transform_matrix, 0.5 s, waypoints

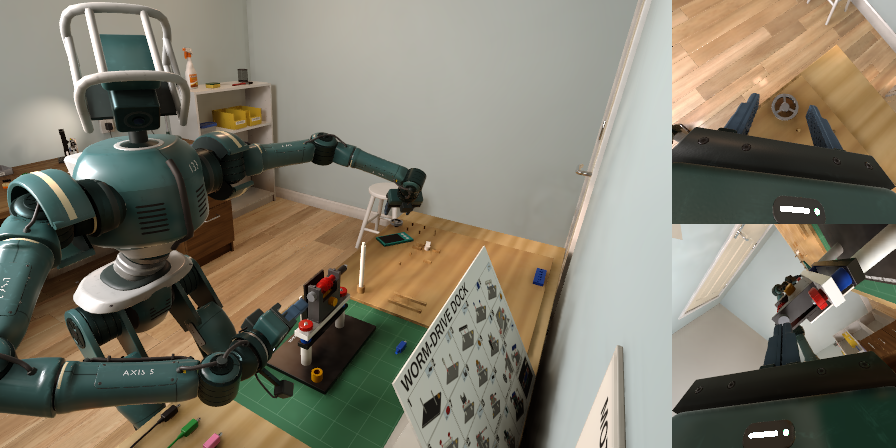R 475 -18 164, -3 100 0, -50 -2 -87, 0. L 355 715 75, -42 49 -77, 77 64 -2, 66. Base. Camera 859 -525 637, -47 77 -42, 85 53 3
right matrix: 0.867 -0.498 -0.027 0.475 0.022 -0.016 1.000 -0.018 -0.499 -0.867 -0.003 0.164; gripper: 0.000
left matrix: -0.478 0.772 -0.419 0.355 0.601 0.635 0.485 0.715 0.641 -0.020 -0.767 0.075; gripper: 0.066
base: 0.000 0.000 0.000

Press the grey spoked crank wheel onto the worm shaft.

right matrix: 0.867 -0.498 -0.027 0.475 0.023 -0.016 1.000 -0.018 -0.498 -0.867 -0.002 0.165; gripper: 0.005
left matrix: -0.479 0.766 -0.428 0.353 0.573 0.642 0.509 0.728 0.665 -0.002 -0.747 0.072
